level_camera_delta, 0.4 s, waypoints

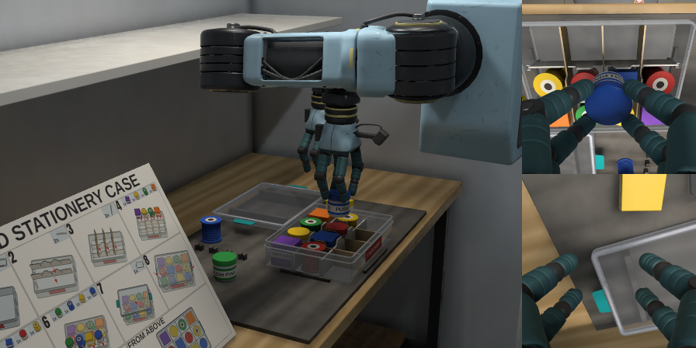R 138 470 1571, 0 100 0, -70 0 -71, 52, tips 19 -34 131, 19 34 131, -19 34 131, -19 -34 131. L 143 436 1289, 0 100 -1, -49 -1 -87, 23, tips 19 19 131, 19 -20 131, -19 -20 131, -19 20 131. Base. Camera 580, 0 30 95, 100 1 0

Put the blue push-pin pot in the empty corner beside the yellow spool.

R500500500500500500501t500500500i500500500m500500500r500500500 L575514561501498500486t500493499i500509497m500510497r500491498 B500500500
